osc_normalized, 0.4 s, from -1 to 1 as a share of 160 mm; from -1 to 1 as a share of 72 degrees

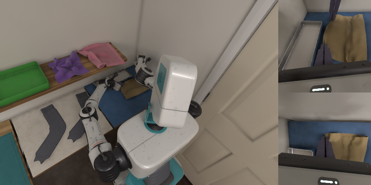R 614 -367 17, 18 -19 -97, -98 6 -19, 2. L 616 -192 18, 23 -70 -67, -95 -31 0, 2. Base. Camera -114 309 1020, 45 -44 -77, -58 -80 12

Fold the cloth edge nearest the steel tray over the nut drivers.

[-0.280, -0.003, 0.248, 0.113, -0.006, 0.032, 0.94, -0.266, 0.008, 0.255, 0.033, 0.003, -0.082, 0.96, 0.000, 0.000, 0.000]
